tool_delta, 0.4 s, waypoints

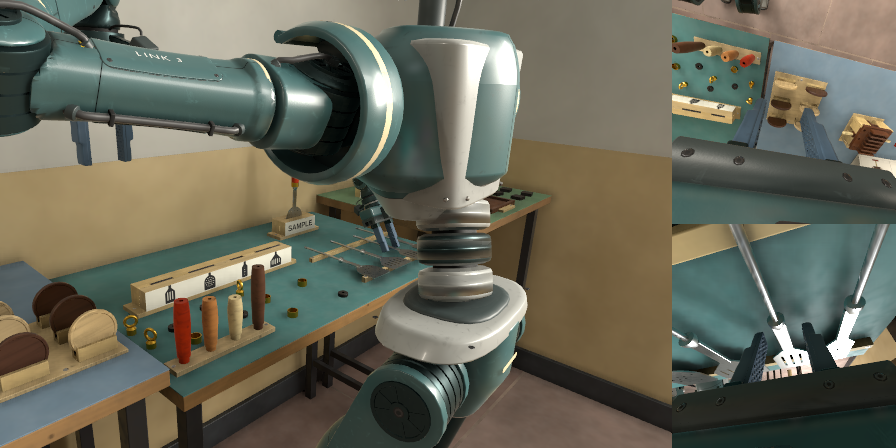R 177 482 1362, 37 87 -33, 66 0 75, 43. L -301 121 660, 0 100 0, -66 0 -75, 42. Base. Camera 502, 1 30 95, 100 -4 0

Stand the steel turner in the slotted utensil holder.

R500500500500500500457 L500500500 B500500500
